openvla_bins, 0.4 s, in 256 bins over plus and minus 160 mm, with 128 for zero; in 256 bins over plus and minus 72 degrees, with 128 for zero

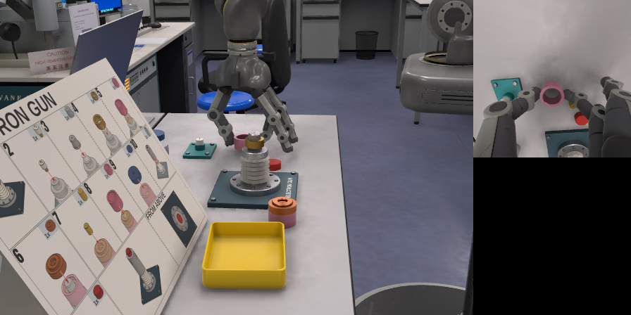R 17 -44 1256, 3 94 35, 96 7 -26, 40, tips 0 -33 176, 30 98 175, 0 30 178, -30 98 175. Camera 427, -2 -94 -34

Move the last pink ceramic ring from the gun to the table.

128 133 130 128 128 128 42 128 128 128 128 128 128 128 128 128 128 128 128
